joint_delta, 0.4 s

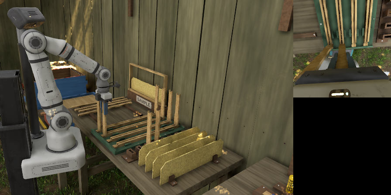R joints -12 -17 142 0 54 -4, 301 50 178, 1 0 -100, 28 -96 0, 26. Torso joints 401. Base. Camera 65 -1247 748, 33 88 -34, 94 -34 3

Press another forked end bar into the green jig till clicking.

R499498502500499501516 T499 B500500500
